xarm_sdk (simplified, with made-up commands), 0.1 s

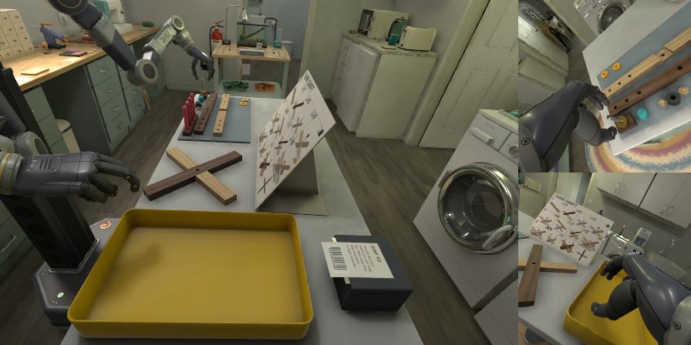R 387 -344 953, 38 36 -85, 88 14 45, 54, tips 15 12 124, 24 81 125, 6 81 125, -10 40 66, -21 39 59. L 386 562 910, 0 0 -100, -100 -2 0, 42, tips 15 -18 124, 23 -75 125, 6 -75 126, -10 -40 66, -21 -39 60. Base. Camera 632 -710 1276, 4 81 -58, 100 0 6
right.set_servo_cartesian([387.0, -344.0, 953.4, 152.0, -15.1, 106.8])
right.set_gripper_position(475)
right.move_thumb(15.1, 12.3, 124.2)
right.move_index(23.6, 80.9, 125.3)
right.move_middle(5.9, 81.1, 125.2)
right.move_ring(-9.7, 39.9, 65.9)
right.move_little(-21.0, 39.4, 59.3)
left.set_servo_cartesian([385.7, 561.5, 909.7, -179.9, -0.1, -89.1])
left.set_gripper_position(369)
left.move_thumb(15.2, -18.2, 124.0)
left.move_index(23.4, -74.9, 125.1)
left.move_middle(5.9, -74.9, 125.5)
left.move_ring(-9.8, -40.2, 66.5)
left.move_little(-21.4, -38.6, 59.9)
base.move(0.0, 0.0, 0.0)

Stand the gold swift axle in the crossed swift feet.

right.set_servo_cartesian([386.9, -343.9, 953.5, 152.0, -15.2, 106.8])
right.set_gripper_position(474)
right.move_thumb(15.1, 12.6, 124.2)
right.move_index(23.6, 81.5, 125.3)
right.move_middle(5.8, 81.6, 125.1)
right.move_ring(-9.7, 39.8, 65.8)
right.move_little(-20.7, 39.3, 59.3)
left.set_servo_cartesian([384.2, 560.6, 874.9, -179.9, 0.0, -89.1])
left.set_gripper_position(373)
left.move_thumb(15.3, -17.9, 124.1)
left.move_index(23.4, -75.0, 125.5)
left.move_middle(5.9, -75.1, 125.6)
left.move_ring(-9.6, -40.4, 66.0)
left.move_little(-21.2, -38.6, 60.0)
